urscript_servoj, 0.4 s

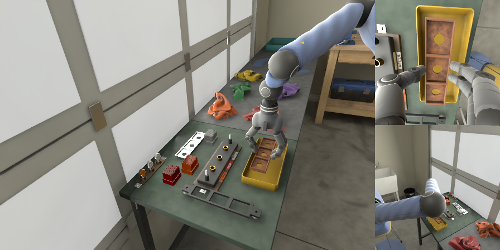R joints 131 46 -122 129 -72 21 -18, 589 -246 874, 0 0 -100, -99 -11 0, 53, tips 0 -39 176, 15 37 178, -15 37 178. Torso joints 474. Base. Camera 373 521 1465, 52 -68 -51, -82 -57 -9
servoj([2.2916, 0.7992, -2.1278, 2.2583, -1.2615, 0.3629, -0.3067])
rq_move(166)
set_thumb([0.000, -0.039, 0.176])
set_index([0.015, 0.037, 0.178])
set_middle([-0.015, 0.037, 0.178])
set_torso([0.474])
set_base([0.000, 0.000, 0.0000])

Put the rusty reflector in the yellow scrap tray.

servoj([2.2813, 0.8072, -2.1367, 2.2722, -1.2590, 0.3501, -0.3038])
rq_move(192)
set_thumb([0.000, -0.025, 0.173])
set_index([0.015, 0.027, 0.176])
set_middle([-0.015, 0.027, 0.176])
set_base([0.000, 0.000, -0.0008])
